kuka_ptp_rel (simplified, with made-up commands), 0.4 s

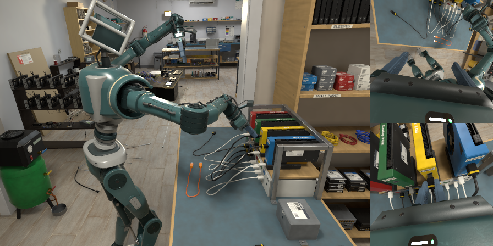R joints 80 78 -88 111 43 -69 80, 511 -460 1036, 57 -38 -73, -57 -82 -2, 17. L joints 115 19 -75 70 -55 99 -153, 453 10 1330, -9 -43 -90, -59 -71 40, 110. Torso joints 461. Base. Camera -287 -1109 1514, 51 77 -39, 83 -56 -3

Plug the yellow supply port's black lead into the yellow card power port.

R: PTP_REL {A1 -0.09, A2 -0.88, A3 0.22, A4 -2.61, A5 0.57, A6 1.16, A7 -1.40}
R: GRIP(0.0)
L: PTP_REL {A1 -0.04, A2 -0.24, A3 -0.07, A4 -0.37, A5 -0.06, A6 0.05, A7 -0.15}
